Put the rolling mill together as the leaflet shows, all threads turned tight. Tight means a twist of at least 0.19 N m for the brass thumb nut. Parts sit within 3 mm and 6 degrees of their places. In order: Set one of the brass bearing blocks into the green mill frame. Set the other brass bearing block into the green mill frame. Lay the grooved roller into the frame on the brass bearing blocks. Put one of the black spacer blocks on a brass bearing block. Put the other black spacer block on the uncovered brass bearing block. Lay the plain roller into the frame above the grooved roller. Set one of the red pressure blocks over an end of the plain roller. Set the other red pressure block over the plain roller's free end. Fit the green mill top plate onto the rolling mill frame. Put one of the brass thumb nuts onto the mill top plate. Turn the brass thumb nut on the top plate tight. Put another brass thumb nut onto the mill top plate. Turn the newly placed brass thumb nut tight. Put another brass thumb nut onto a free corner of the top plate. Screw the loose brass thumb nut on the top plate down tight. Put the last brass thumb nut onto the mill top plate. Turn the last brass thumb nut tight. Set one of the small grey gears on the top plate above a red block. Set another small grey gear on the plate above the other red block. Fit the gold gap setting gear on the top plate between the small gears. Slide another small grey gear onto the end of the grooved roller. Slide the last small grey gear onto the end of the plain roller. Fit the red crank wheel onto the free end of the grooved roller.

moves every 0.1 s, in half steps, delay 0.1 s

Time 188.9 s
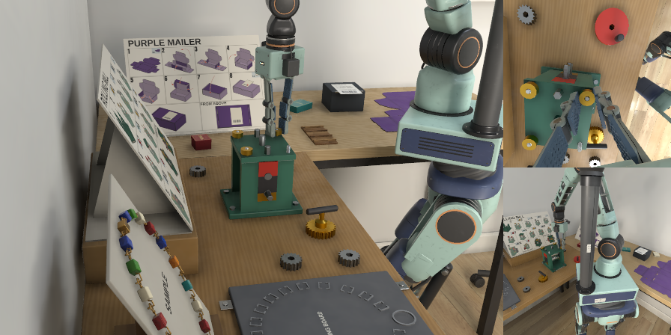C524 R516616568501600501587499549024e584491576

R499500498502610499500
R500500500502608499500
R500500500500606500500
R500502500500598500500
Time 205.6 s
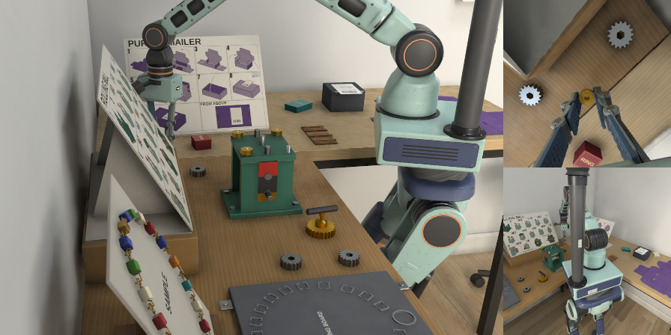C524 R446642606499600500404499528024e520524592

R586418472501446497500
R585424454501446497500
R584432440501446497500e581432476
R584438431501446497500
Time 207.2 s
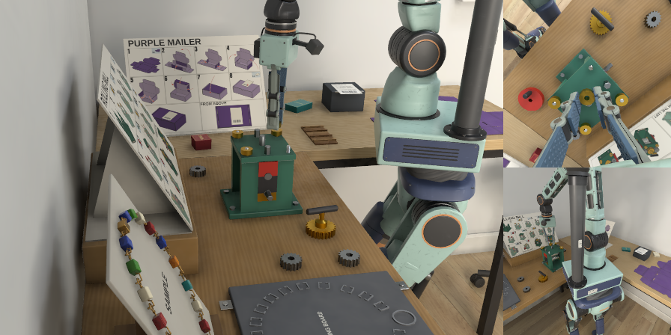C524 R516605547499600501475500403024e581484580

R521512483499486498500
hold
R500500500
hold
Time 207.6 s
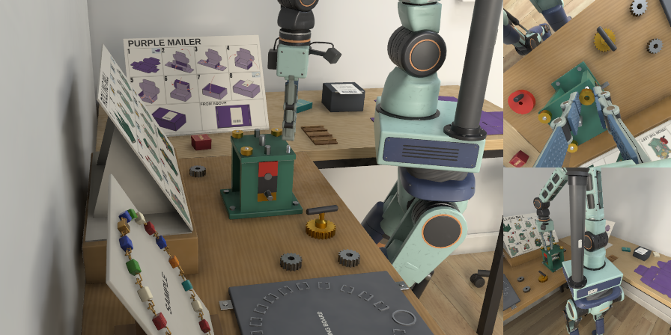C524 R522608542500600500488500401024e581484580

hold
hold
R499508498
R499518498
R502520499
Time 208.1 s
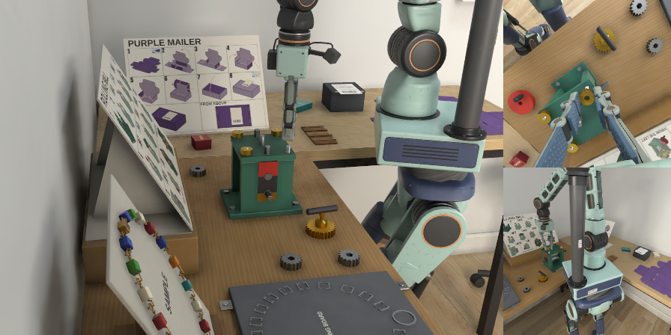C524 R521609542500600500488500401024e581484579

R502516499
R500514500500498500500
R500512500
R500508500500500500500
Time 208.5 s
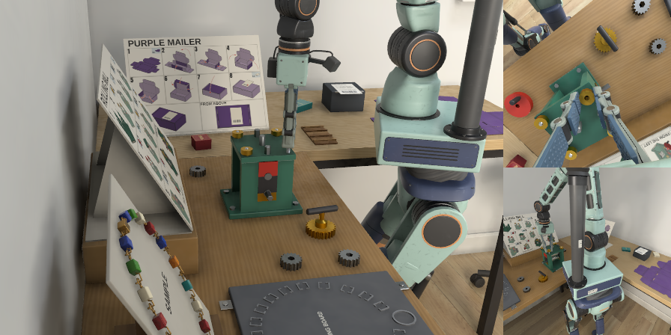C524 R522613542500600500489500401024e577485579

R500502500
hold
hold
R500506500
R500514500500504500500
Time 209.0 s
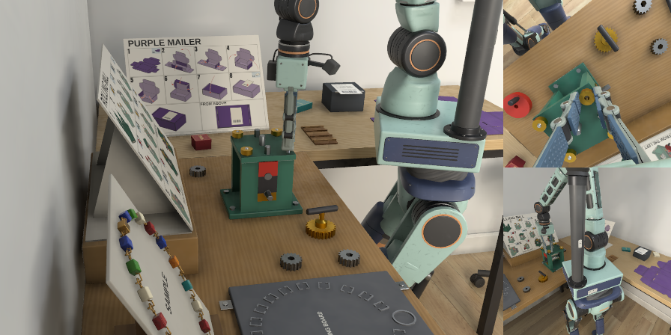C524 R522614542500600500488500401024e577485579

R500512500500528500500
R500504500498558501500
R500504500498584501500
R500504500497600499500
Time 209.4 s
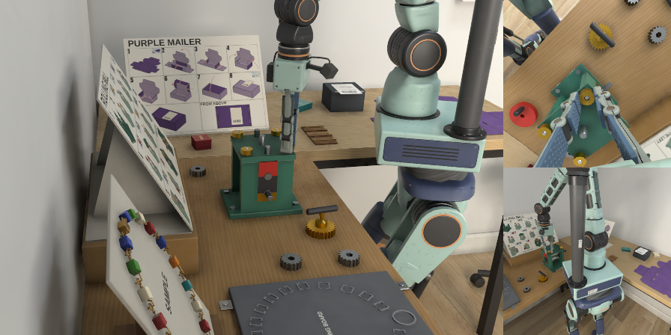C524 R522615542500600500467500406024e576485578

R499504498497608499500
R499504498500610500500
R499504498500610500500
R499504498498610501500
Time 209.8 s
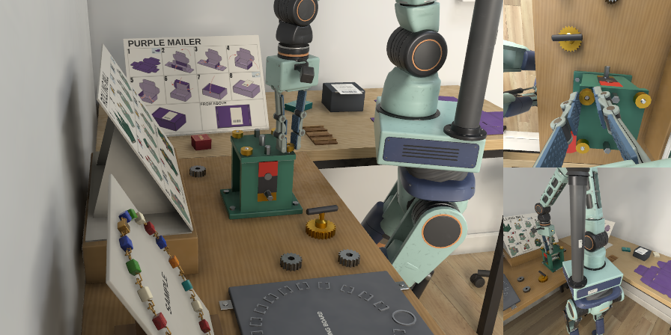C524 R522615543500600500410500456024e576485578

R499504498498610501500
R499504498497610499500
R499504498497610499500
R499504498498610501500
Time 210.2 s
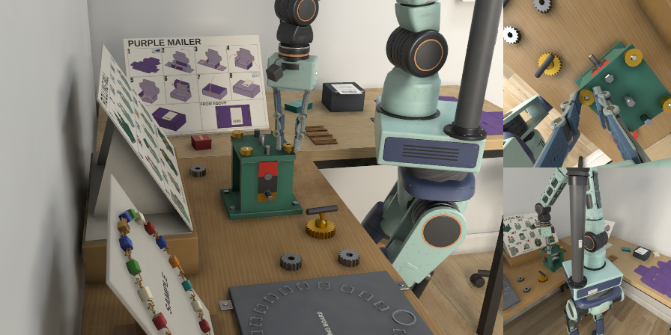C524 R522615543500600499407500536024e577485577

R498504496498610501500
R498504496497610499500
R498504496497610499500
R498504496498608501500
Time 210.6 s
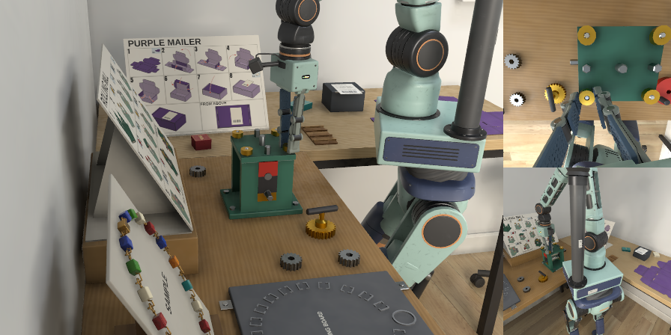C524 R522615543500600499463500593024e578485576

R498504496498610501500
R497504499497610499500
R497504499497610499500
R499504498498612501500
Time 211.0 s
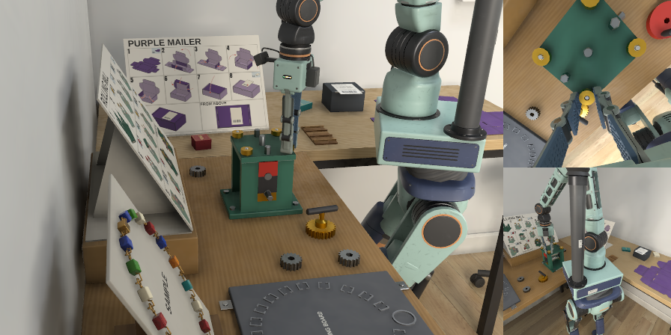C524 R522615542500600500542500591024e578485576

R499504498498608501500
R499504498498608501500
R499504498498610501500
R499504498498608501500
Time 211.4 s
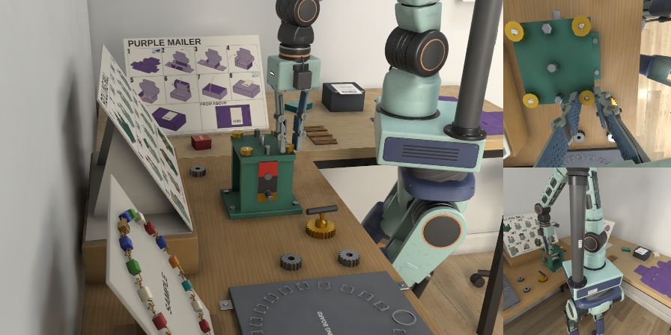C524 R522615542499600500595500530024e578485575

R499504498498592501500
R499504498498572501500e503500490
R499504498500542500500
hold
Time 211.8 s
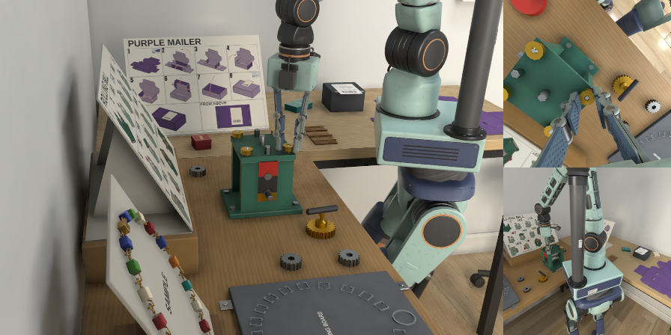C524 R522616542499600500593501463024e579485574

hold
hold
R500504500500500500510
hold
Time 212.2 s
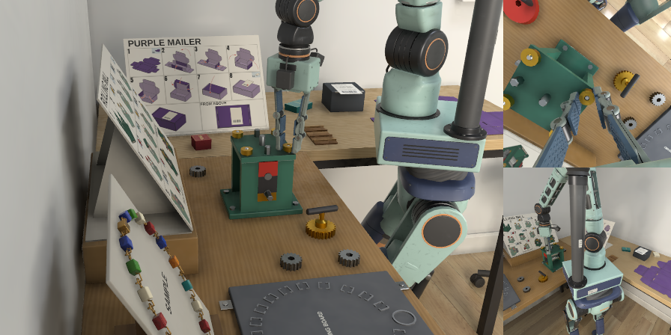C524 R522616542499600501590501457024e579485573

hold
hold
R502500499500478500500
R502500499500442500500
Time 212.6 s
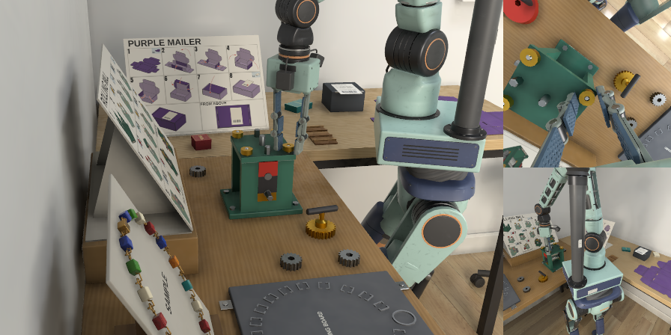C524 R522616542500600501591501459034e578485573

R500500500501412502500
R498500501501398502500
R500500500500394500500
R500500500500392500500
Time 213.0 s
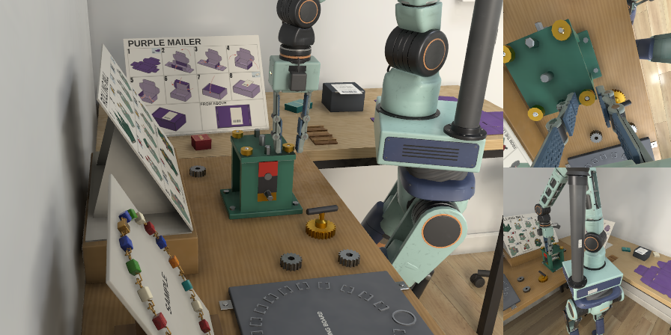C524 R522616542499600500597501524034e578485574

R500500500500390500500
R500498500500390500500
R500498500500392500500
R500500500501392502500
